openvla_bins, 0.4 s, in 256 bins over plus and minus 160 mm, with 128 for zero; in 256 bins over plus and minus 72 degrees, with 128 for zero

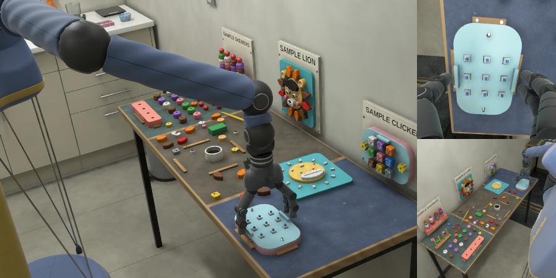R 161 219 1503, 12 89 45, 90 -29 33, 130, tips 0 -78 177, 15 75 178, -15 75 179. Base. Camera 1735, -11 -89 -45

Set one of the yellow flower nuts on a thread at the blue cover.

125 111 119 129 128 128 218 128 128 128 128 128 128 128 128 128 128 128 128
